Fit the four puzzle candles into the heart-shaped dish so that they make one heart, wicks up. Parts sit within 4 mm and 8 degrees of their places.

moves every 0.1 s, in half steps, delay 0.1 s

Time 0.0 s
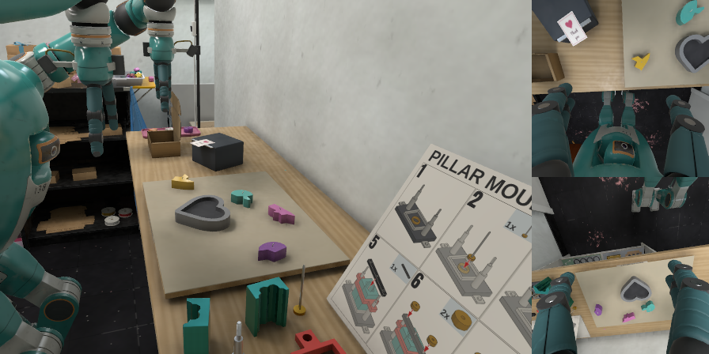C522 R432555416500600499475501597126t500425646i512574647m488574647e396512352 L439556492500600500525500403126t500575645i512426647m488426647e403512556

hold
B500499500
B501496500
B502492500
B502488500
B503485500
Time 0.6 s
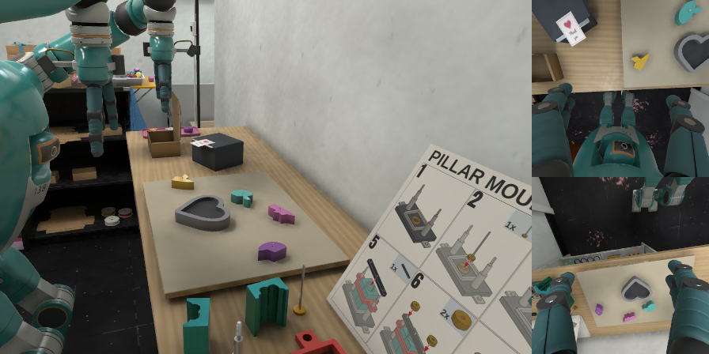C522 R433555414500600499475501597126t500425646i512574647m488574647e396512350 L440555491500600499525500403126t500575645i512426647m488426647e404512555

B503482500
B504478499
B505475499
B506472500
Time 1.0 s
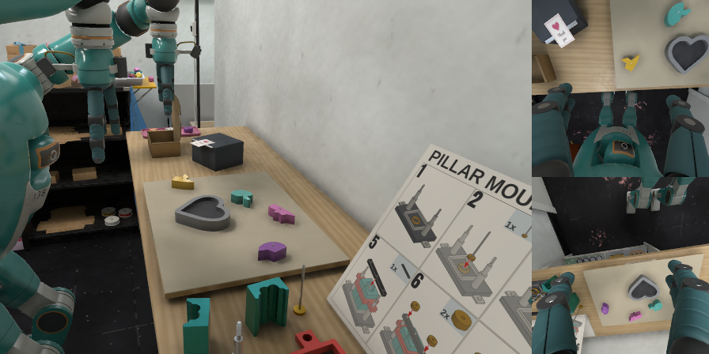C522 R436555407500600499475501597126t500425646i512574647m488574647e400512343 L443555483500600499525500403126t500575645i512426647m488426647e407512548

B506470500
B506468500
B506466499
B507464499
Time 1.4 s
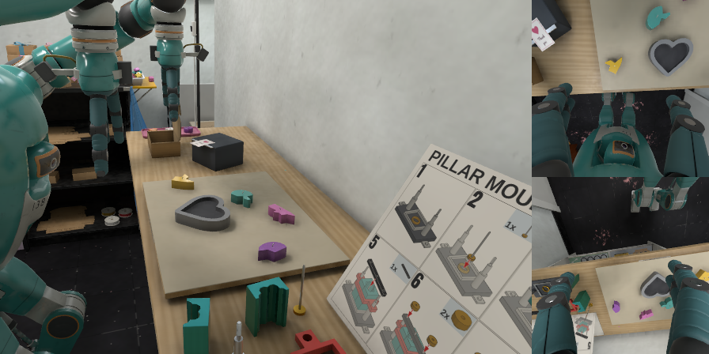C522 R443555393500600499475501597126t500425646i512574647m488574647e407512327 L450556469500600500525500403126t500575645i512426647m488426647e415512532

B507463499
B507463500
B507462500
B507462500
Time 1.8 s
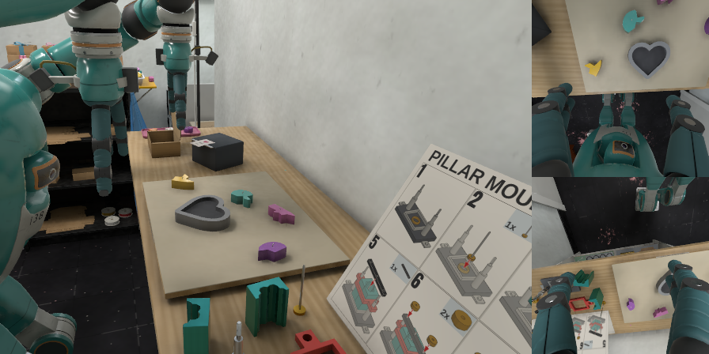C522 R449555379500600499475501597126t500425646i512574647m488574647e412512315 L456556456499600500525500403126t500575645i512426647m488426647e420512520

B507463499
B507464499
B507465499
B507466500
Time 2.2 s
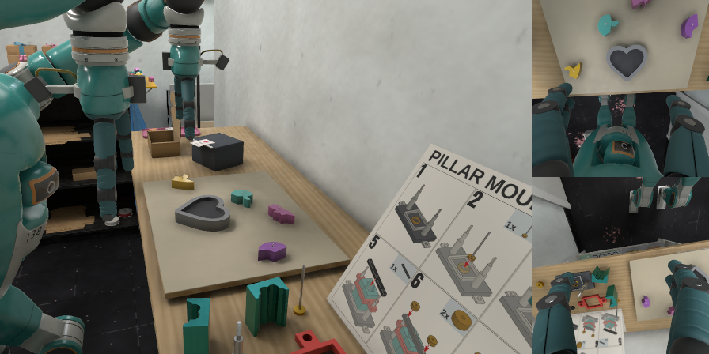C522 R457555362500600499476501597126t500425646i512574647m488574647e421512296 L464556438499600500525500403126t500575645i512426647m488426647e429512501

B506468500
B505471500
B505473499
B505476499
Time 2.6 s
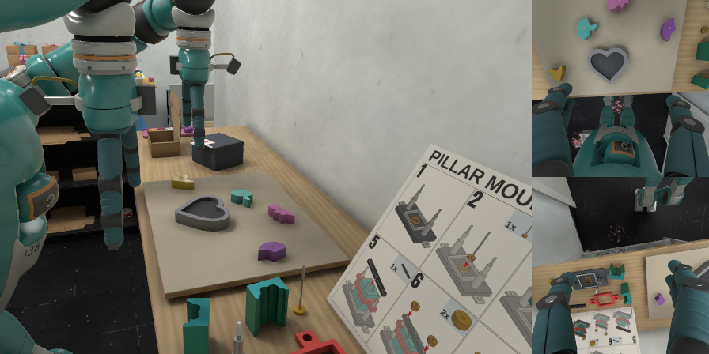C522 R462555350500600499476501597126t500425646i512574647m488574647e425512287 L470556427499600500525500403126t500575645i512426647m488426647e434512492

B504479500
B503482500
B503486500
B502490500
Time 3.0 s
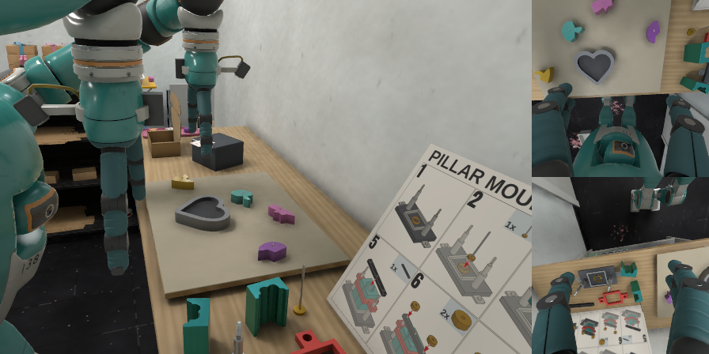C522 R467555340500600499476501597126t500425646i512574647m488574647e430512276 L474556417499600500525500403126t500575645i512426647m488426647e439512481

B501493500
hold
hold
hold
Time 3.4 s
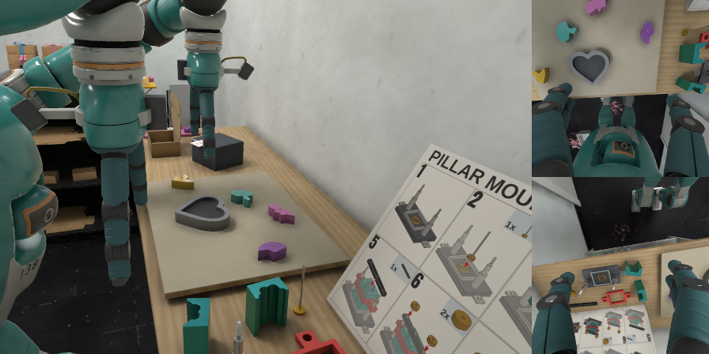C522 R468555338500600499476501597126t500425646i512574647m488574647e431512275 L475556415499600500525500403126t500575645i512426647m488426647e439512479

hold
hold
hold
hold
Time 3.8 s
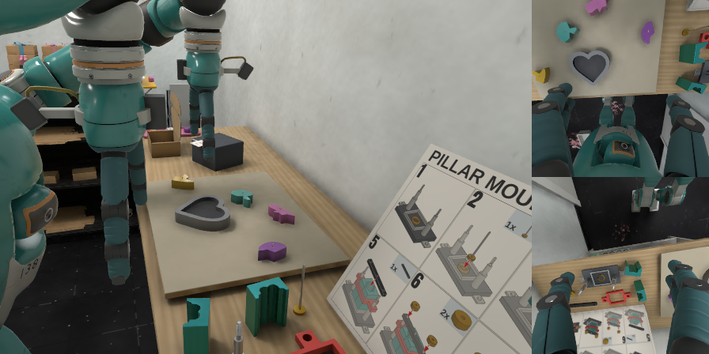C522 R468555338500600499476501597126t500425646i512574647m488574647e430512275 L475556415499600500525500403126t500575645i512426647m488426647e439512480

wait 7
L502502500t500497500i500503500m500503500
L506504498500498500500t500489500i500511500m500511500
L516508494500492500500t500488500i500512500m500512500
L526516492500488500500t500489500i500511500m500511500
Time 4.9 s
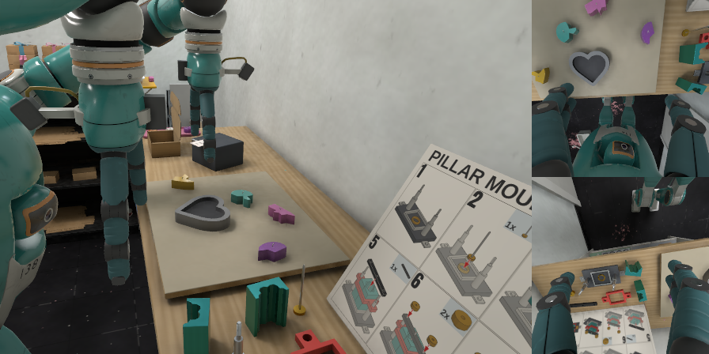C522 R468555338500600499476501597126t500425646i512574647m488574647e430512275 L476556415499600500525500403124t500571646i512430647m488430647e440512479

L534526490500484500500t500492500i500511500m500511500
L540534485500482500500t500494500i500511500m500511500
L542540485500482500500t500495500i500511500m500511500
L544546485500482498500t500494500i500511500m500511500
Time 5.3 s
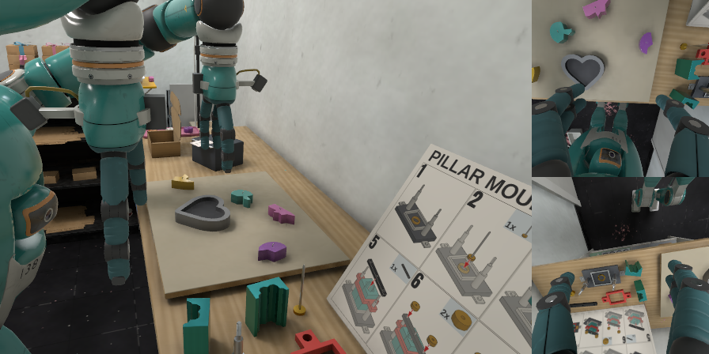C522 R468555338500600499476501597126t500425646i512574647m488574647e430512275 L484562412499600500538500407094t500558646i512446647m488446647e444516473

L544552485500480498500t500493500i500511496m500511496
L544550485500480500500t500492499i500511491m500511491
L544550485500480500500t500492499i500513485m500513485
L544550485500482498500t500491496i500511487m500511487
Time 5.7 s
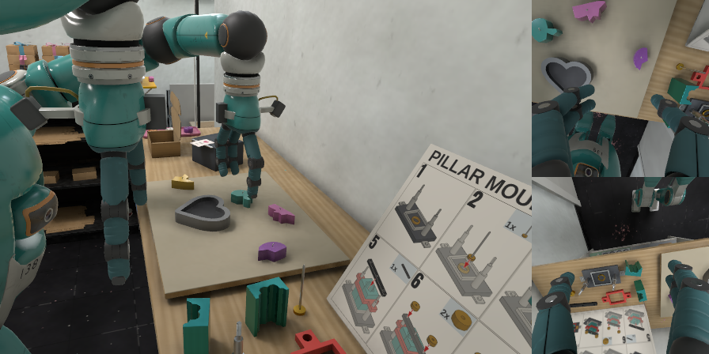C522 R468555338500600499476501597126t500425646i512574647m488574647e430512275 L492572409499600500550500413075t500551646i512459643m488459643e448520469

L542552485500482498500t500491493i500509492m500509492
L540550485500482500500t500491490i500503497m500503497
L536548488500484500500t500487487i500502499m500502499
L530548492500486498500t500489491
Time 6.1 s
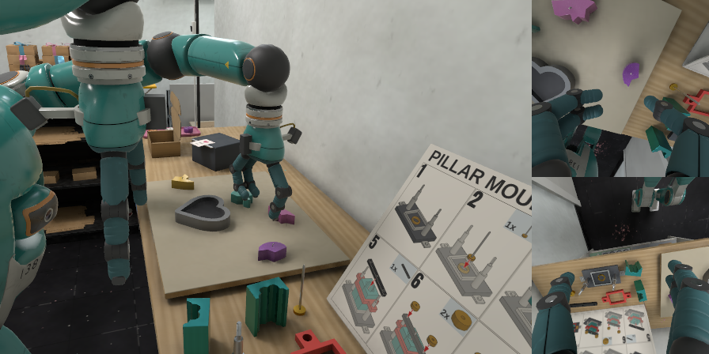C522 R468555338500600499476501597126t500425646i512574647m488574647e430512275 L502583405499600500561500421052t500540639i512471631m488471631e452527461

L518542494500492498500t500494500i500504499m500504499
L508538498500496500500t500506505i500501500m500501500
L502528498t500503500
L502520500t500499495
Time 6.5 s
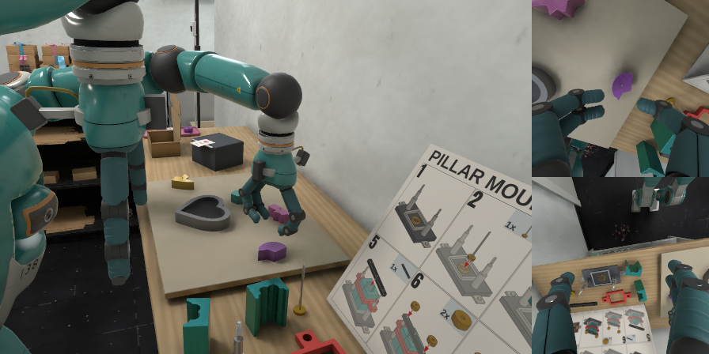C522 R468555338500600499476501597126t500425646i512574647m488574647e430512275 L506593404499600500567500426041t500531634i512473630m488473630e454533458

L500510500
L500504500t500499499i500501500m500501500
Lt500494498i500505499m500505499
Lt500498500i500499500m500499500
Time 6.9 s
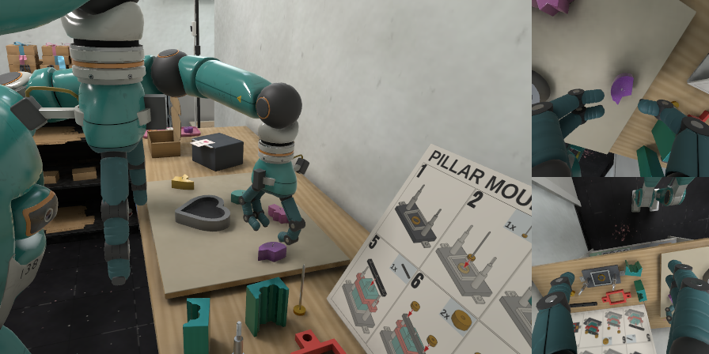C522 R468555338500600499476501597126t500425646i512574647m488574647e430512275 L506596404499600500567500426041t500531630i512472630m488472630e454534458

Li500499500m500499500
hold
hold
L500502500
L500506500
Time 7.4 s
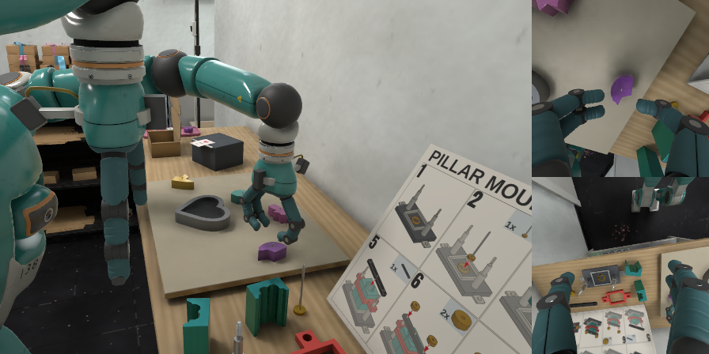C522 R468555338500600499476501597126t500425646i512574647m488574647e430512275 L506596404499600500567500426039t500529630i512473630m488473630e454535458

L500514498
L500522498
L500526498
L500526498
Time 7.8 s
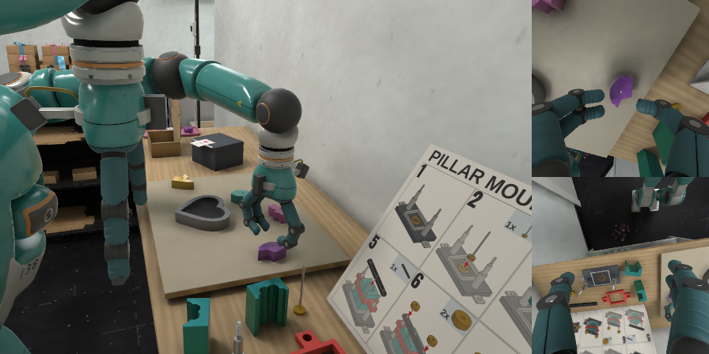C522 R468555338500600499476501597126t500425646i512574647m488574647e430512275 L506599404499600500567500426039t500529630i512473630m488473630e454536458

L500526500500500498500
L500524500
L500516500
L500508500
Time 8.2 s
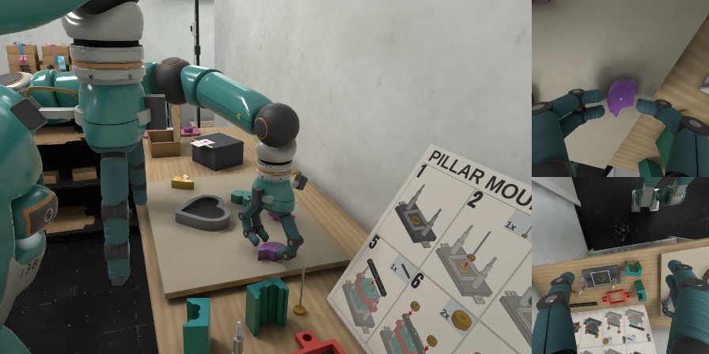C522 R468555338500600499476501597126t500425646i512574647m488574647e430512275 L506604404500600500567500426039t500529630i512473630m488473630e455539458

L500504500
hold
hold
hold
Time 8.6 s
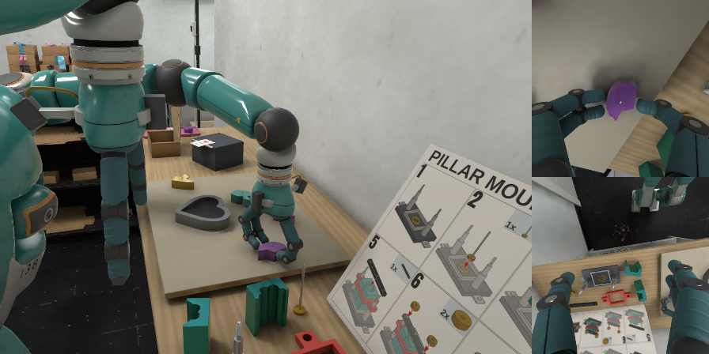C522 R468555338500600499476501597126t500425646i512574647m488574647e430512275 L506606403500600500567500426039t500529630i512473630m488473630e455539458

Lt500495500i500505501m500505501
hold
Li500505500m500505500
Lt500497500i500505500m500505500
Lt500503500i500501500m500506500
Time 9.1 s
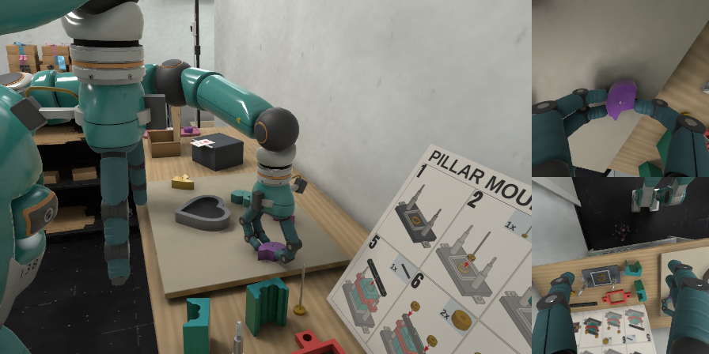C522 R468555338500600499476501597126t500425646i512574647m488574647e430512275 L506605403500600500567500426030t500525630i512477631m488477631e455539458

Lt500501499i500501499m500501499
Lt500499498i500502498m500501498
Lt500495497i500504498m500501498
Lt500496498i500503499
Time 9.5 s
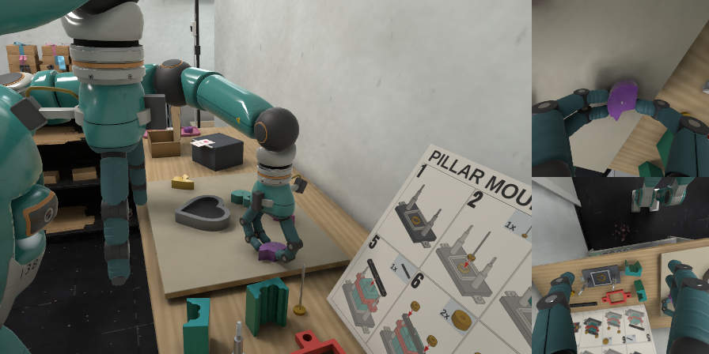C522 R468555338500600499476501597126t500425646i512574647m488574647e430512275 L506605403500600500567500426030t500526629i512478630m488479630e455539458

L500498500t500495499i500504499m500503499
L500488500
L498470500500502500500m500504499
L492458508500512500500i500505499e494468508
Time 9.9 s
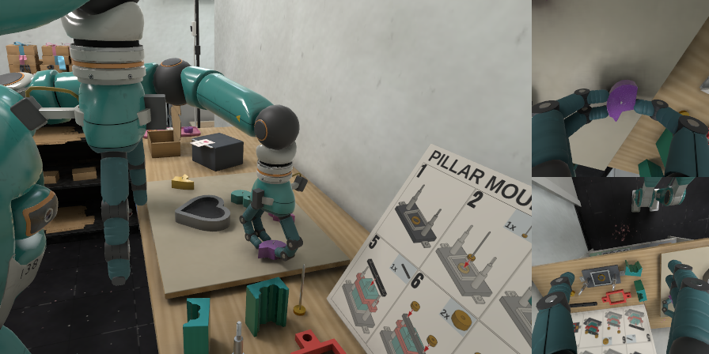C522 R468555338500600499476501597126t500425646i512574647m488574647e430512275 L506604403500600500567500426029t500524629i512479630m488479630e455539458

L482456520500526500500e490468528
L466466536500546500500t500495498e487476554
L451484553500570502500i500505498m500504499
L441494565500586502500
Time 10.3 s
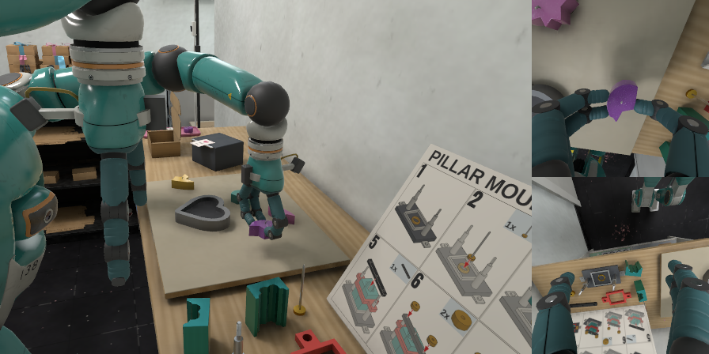C522 R468555338500600499476501597126t500425646i512574647m488574647e431512275 L501596409500600500544500410028t500525629i512479631m488479630e453533465

L435502569500592502500
L433504569500594502500
L433504569500594502500
L439504563500586502500e457502575
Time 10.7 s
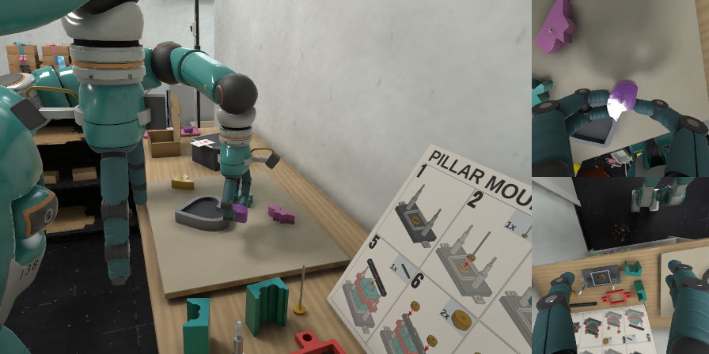C522 R468555338500600499476501597126t500425646i512574647m488574647e431512275 L485596427500600500467500406028t500525629i512479631m488479630e444533490

L449506553500574502500e461500561
L465504538500554502500
L480504522500530502500
L492502508500512502500
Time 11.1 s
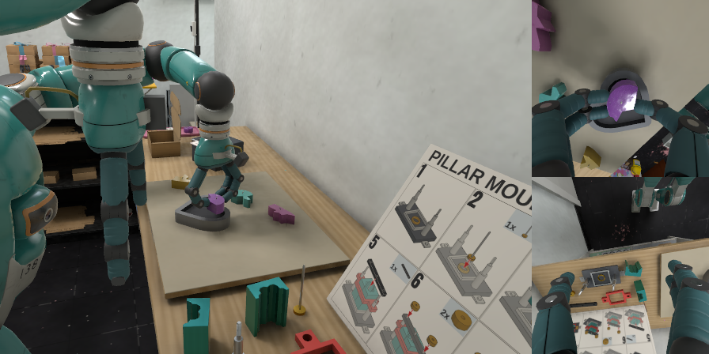C522 R468555338500600499476501597126t500425646i512574647m488574647e430512275 L477597435499600499433499426028t500525629i512479631m488479630e438533499

L498502502500504502500
L500500500
hold
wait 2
L500500500500500498500
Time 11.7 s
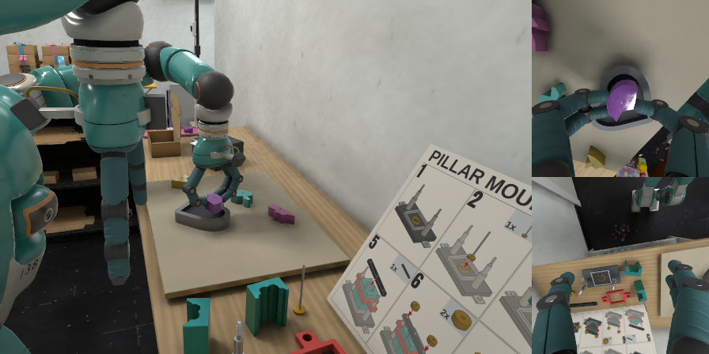C522 R468555338500600499476501597126t500425646i512574647m488574647e430512275 L476597436498600499430498428028t500525629i512479631m488479630e437534500

L502502500
L502506500498500498500
L502512500
L502514502
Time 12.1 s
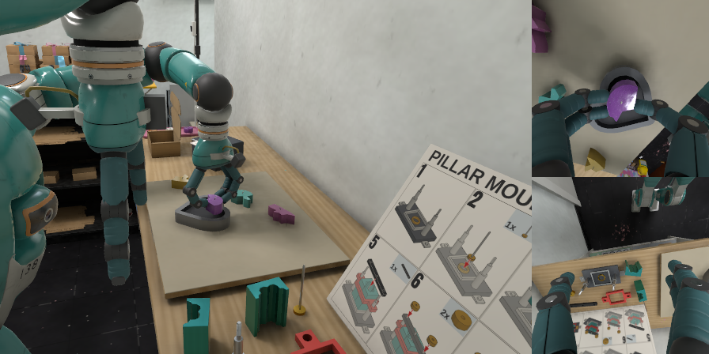C522 R468555338500600499476501597126t500425646i512574647m488574647e430512275 L477598436500600498430499428028t500525629i512479631m488479630e437535500

L502514500500502500500
L504514500
L506512498500504500500
L504508498
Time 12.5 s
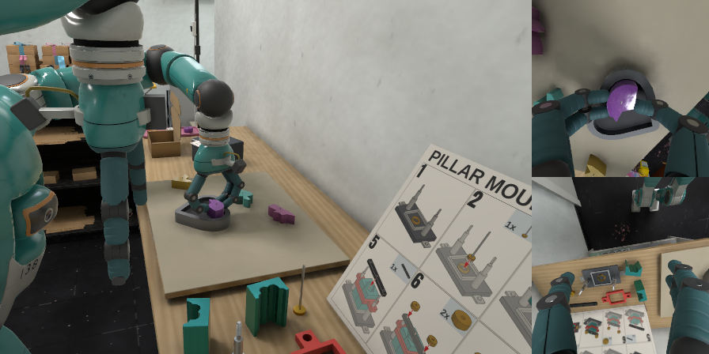C522 R468555338500600499476501597126t500425646i512574647m488574647e430512275 L477601436500600499430499429028t500525629i512479631m488479630e437536500

hold
L500502500
hold
L500500500
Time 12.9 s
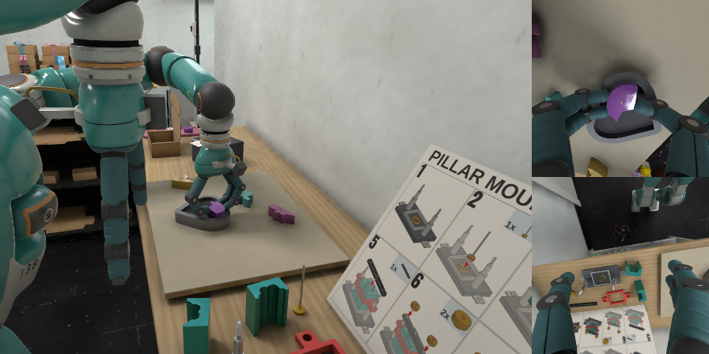C522 R468555338500600499476501597126t500425646i512574647m488574647e430512275 L478602436500600498429499430028t500525629i512479631m488479630e438537500

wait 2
Lt500498500i500503499m500502500
Lt500499500i500501500m500501500
Lt500502500i500498500m500499500
Lt500503500i500497500m500497500
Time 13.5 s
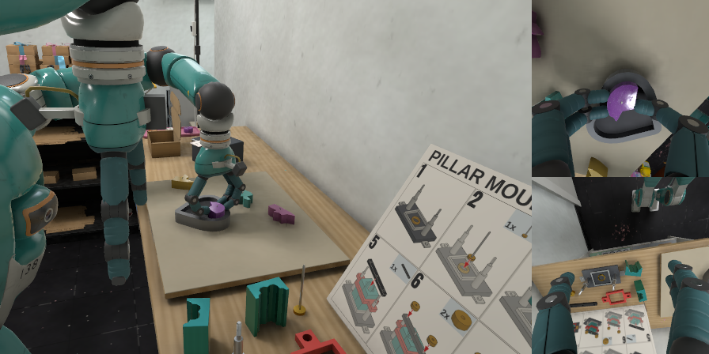C522 R468555338500600499476501597126t500425646i512574647m488574647e430512275 L478602436500600498429499430029t500525630i512479631m488479631e438537500

Lt500504500i500496500m500496500
hold
Lt500500499i500497500m500497500
Lt500499500
hold
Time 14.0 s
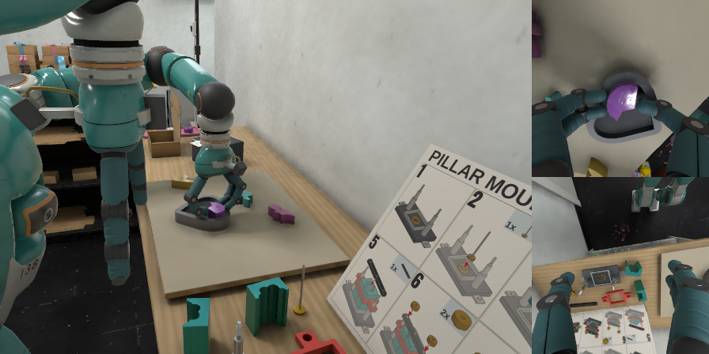C522 R468555338500600499476501597126t500425646i512574647m488574647e430512275 L478602436500600498429499430037t500528629i512474631m488474631e438537500

hold
L500494500
L500484500
L500474502500498500500
L496470506498492500500
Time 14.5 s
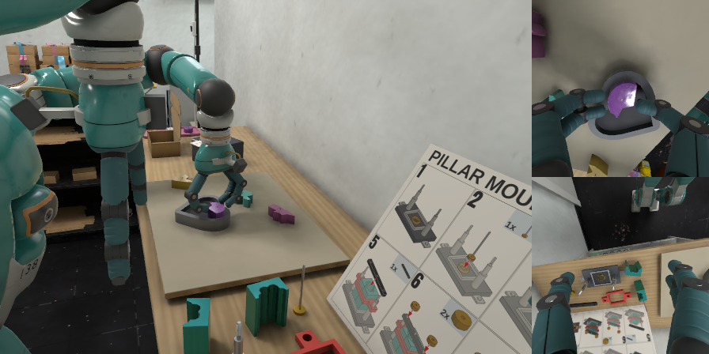C522 R468555338500600499476501597126t500425646i512574647m488574647e430512275 L478599436500600498429499430037t500528630i512474631m488474631e437536500

L490476516498478500500
L480488532498458502500
L473498548496436504500e457486541
L465502560494420504500
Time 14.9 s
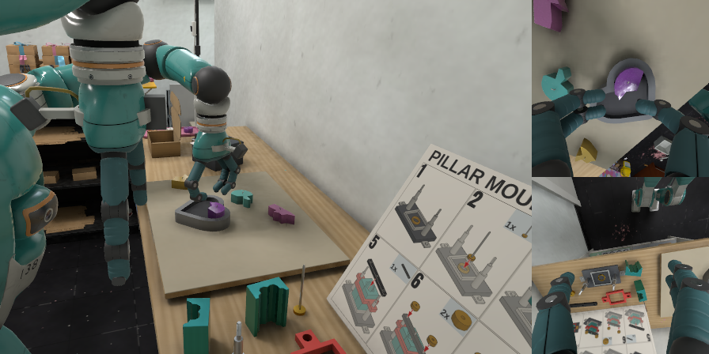C522 R468555338500600499476501597126t500425646i512574647m488574647e430512275 L475595441500600497448497415037t500528630i512474631m488474631e433533504

L459500569492410502500
L459500569492408502500
L459500569492406500500
L459502569492406500500
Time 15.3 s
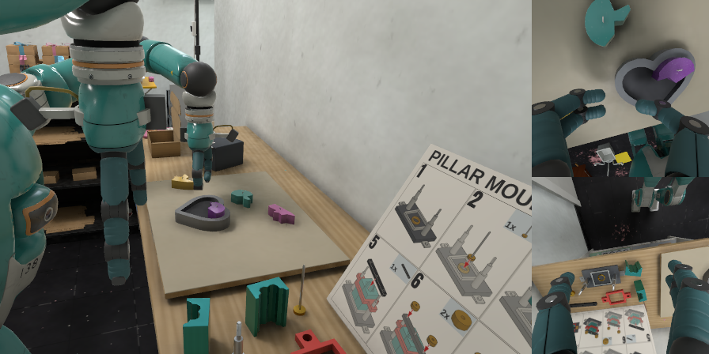C522 R468555338500600499476501597126t500425646i512574647m488574647e430512275 L466595456502600491514491401037t500528630i512473631m488474631e418532516

L459504569492408498500e407494539
L459504569494408496500e404492531
L459506567494408496500e406496525
L461508563496412496500
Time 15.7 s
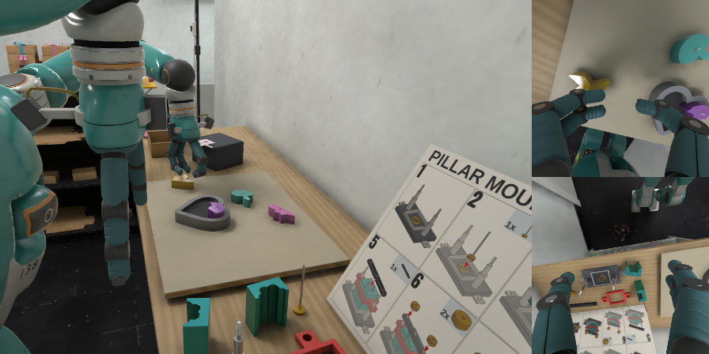C522 R468555338500600499476501597126t500425646i512574647m488574647e431512275 L457596471511599490574485435037t500528630i512473631m488474631e397531525

L469508550498428496500
L478508534498450496500
L488506520498470498500
L494504510500488500500
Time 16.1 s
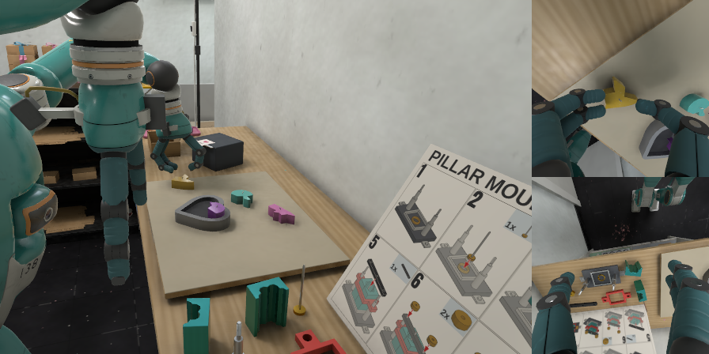C522 R468555338500600499476501597126t500425646i512574647m488574647e430512275 L452598481518598495596481477037t500528630i512473631m488474631e382531528

hold
hold
L500500498500500500500
hold
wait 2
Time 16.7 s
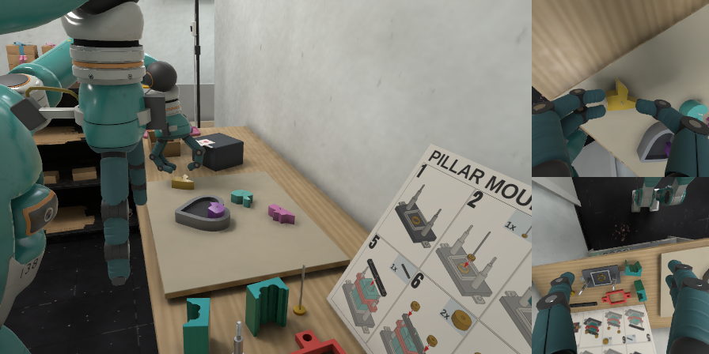C522 R468555338500600499476501597126t500425646i512574647m488574647e430512275 L451598482518598495596481480037t500528630i512473631m488474631e380531529

L502502500t500502500i500498500m500497500
L502504502
L502512502500502502500
L500518500
L500522500
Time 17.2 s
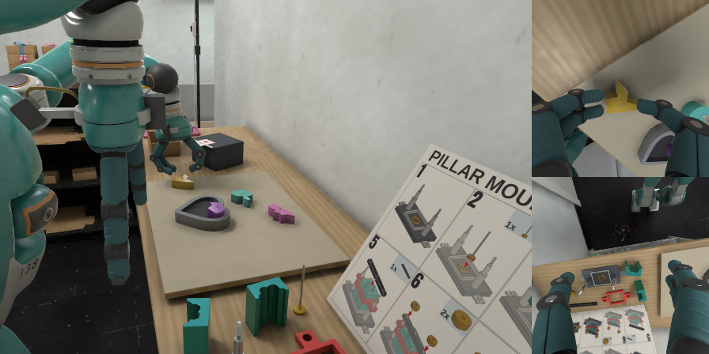C522 R468555338500600499476501597126t500425646i512574647m488574647e430512275 L451601482517598495596482479041t500530630i512472631m488471631e381532529

L500520500
L500514500
L500508500
hold
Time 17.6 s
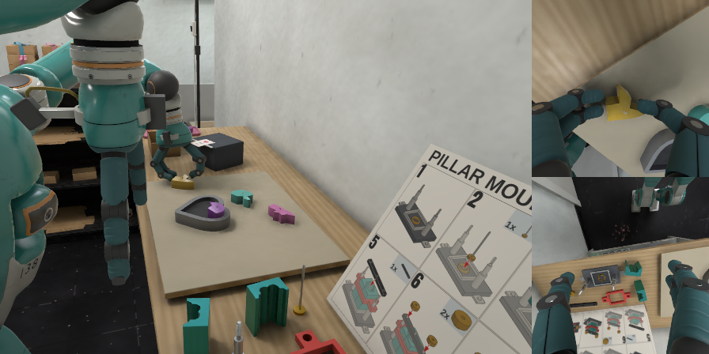C522 R468555338500600499476501597126t500425646i512574647m488574647e430512275 L451604482517598495596482479041t500530630i512472631m488471631e382532529

hold
L500500500
hold
Lt500494500i500505500m500505500
Lt500493500
Lt500494500i500505500m500506500
Li500505500m500506500
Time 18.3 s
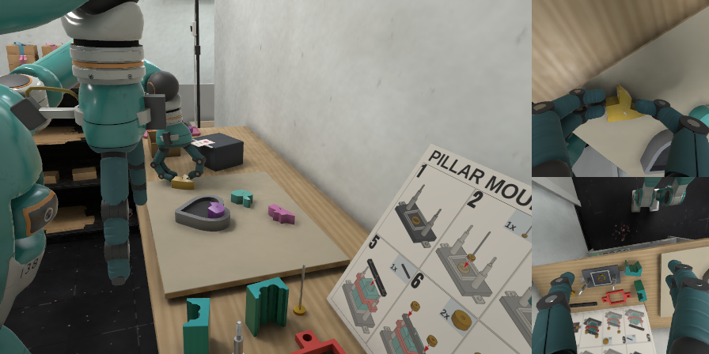C522 R468555338500600499476501597126t500425646i512574647m488574647e430512275 L451604482517598495596482479032t500524630i512475631m488475631e382532529

Li500505500m500506500
Lt500499500i500505500m500506500
Lt500503500i500505500m500501500
Li500505500m500500499
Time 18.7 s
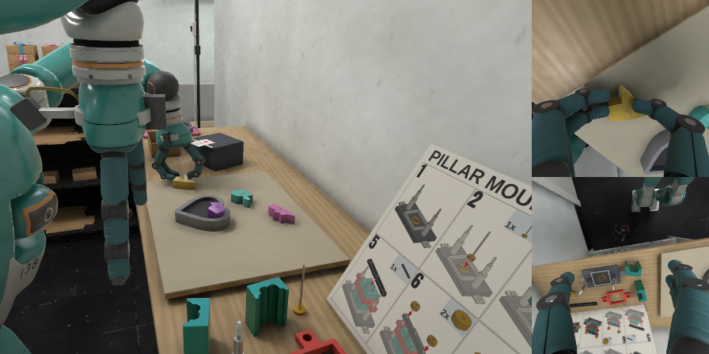C522 R468555338500600499476501597126t500425646i512574647m488574647e430512275 L451604482517598495596482479026t500523630i512480631m488479632e382532529

Li500505500
Li500505500
Li500505500
Li500505500
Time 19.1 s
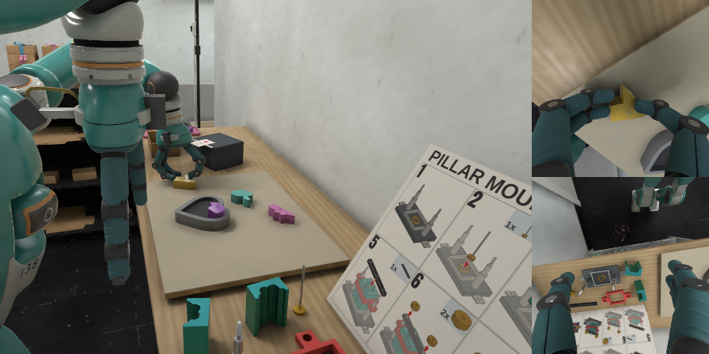C522 R468555338500600499476501597126t500425646i512574647m488574647e430512275 L451604482517598495596482479026t500526630i512486631m488480631e382532529

Li500505500
Li500505500
Li500506500
Lt500496499i500501499m500501499
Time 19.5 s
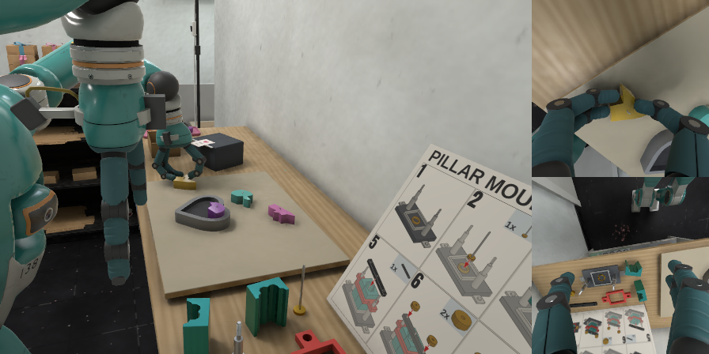C522 R468555338500600499476501597126t500425646i512574647m488574647e430512275 L451604482517598495596482479023t500526630i512491631m488479631e382532529

Lt500493498i500501498m500503499
Lt500492500i500502500m500505500
Lt500498500i500500501m500500501
Lt500496499i500502499m500502499
